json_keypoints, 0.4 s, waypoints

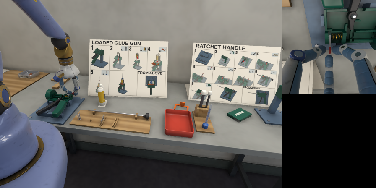R 494 -15 42, 4 -1 -100, 67 74 2, 14, tips 0 -15 147, 13 8 146, -12 7 146. Base. Camera -222 -314 443, 86 -5 -50, -4 -100 2
{"arm": {"points": [490.1, -13.4, 162.1, 483.1, -27.3, 42.0, 505.9, -2.2, 42.5], "thumb": [0.0, -15.3, 146.7], "index": [13.1, 7.6, 146.5], "middle": [-12.3, 7.3, 146.3]}, "base": [0.0, 0.0, 0.000]}

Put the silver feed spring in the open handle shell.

{"arm": {"points": [451.2, -27.8, 195.6, 439.3, -42.8, 75.4, 470.5, -15.2, 76.0], "thumb": [0.0, -19.3, 146.7], "index": [16.2, 9.6, 146.5], "middle": [-16.3, 9.3, 146.3]}, "base": [0.1, 0.0, 0.000]}
